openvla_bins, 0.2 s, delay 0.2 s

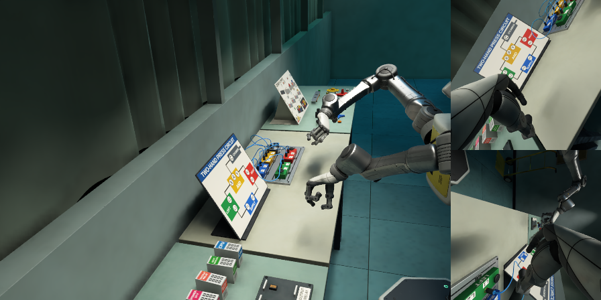R 408 -39 1817, -68 70 19, 14 38 -91, 24, tips 15 23 122, 17 78 124, 7 47 80, -11 43 71. L 329 203 1346, -8 98 20, 77 19 -60, 12, tips 16 -31 122, 18 -71 124, 7 -47 80, -11 -44 71. Base. Camera 899, -8 -91 -40

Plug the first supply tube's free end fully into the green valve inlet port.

109 141 139 127 126 150 31 128 129 128 129 125 128 128 128 128 128 128 128 128 128 128 128 128 128 30 128 128 128 128 128 128 128 128 128 128 128 128 128 128 128
